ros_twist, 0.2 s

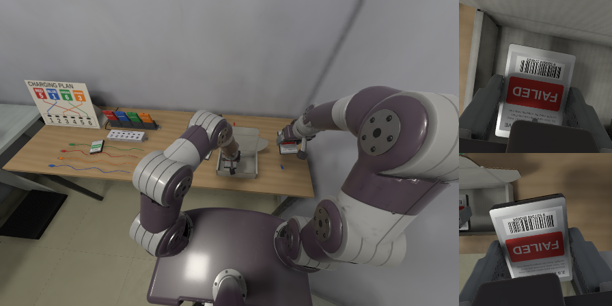R 429 -201 345, 35 4 -94, 13 -99 1, 69. L 477 37 90, 34 1 -94, 0 -100 -1, 69. Base. Camera 12 5 862, 55 5 -84, 9 -100 0

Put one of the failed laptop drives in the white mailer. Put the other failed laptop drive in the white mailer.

right_twist: {linear: {x: 0.002, y: -0.001, z: -0.001}, angular: {x: 0.00, y: 0.00, z: 0.00}}
right_gripper: {position: 0.059}
left_twist: {linear: {x: 0.026, y: 0.005, z: -0.137}, angular: {x: 0.00, y: 0.00, z: 0.00}}
left_gripper: {position: 0.059}
cmd_vel: {linear: {x: 0.000, y: 0.000}, angular: {z: 0.00}}
